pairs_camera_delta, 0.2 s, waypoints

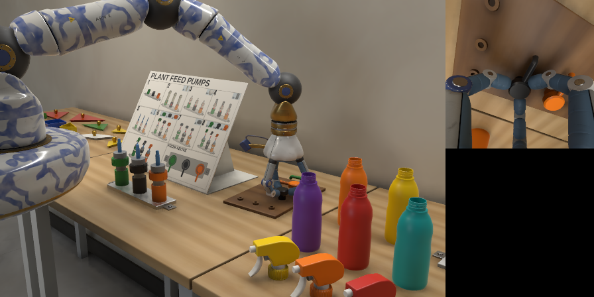R 142 108 1152, 1 96 28, 70 -20 68, 27, tips 0 -22 133, 18 10 133, -19 11 133. Base. Camera 435, -1 -96 -27

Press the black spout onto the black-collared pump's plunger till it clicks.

position x=+0 y=+0 z=+0 grip=-18 thumb thumb_x=+0 thumb_y=+15 thumb_z=-11 index index_x=-21 index_y=-12 index_z=-18 middle middle_x=+21 middle_y=-12 middle_z=-18 | base forward=+0 left=+0 turn_left=+0.0
